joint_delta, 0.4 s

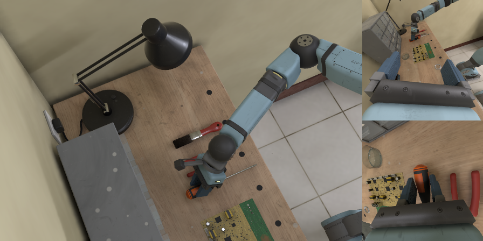R joints 50 62 -54 96 -110 58 33, 667 -435 53, 50 23 -83, 0 -96 -27, 32. L joints 45 13 -18 95 99 -86 111, 606 79 273, -14 -97 -22, -88 22 -42, 94. Torso joints 286. Camera 833 -89 1489, -13 -36 -92, -91 41 -3

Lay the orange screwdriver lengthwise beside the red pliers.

R494494482494488478507514 L499500500500500500499500 T501
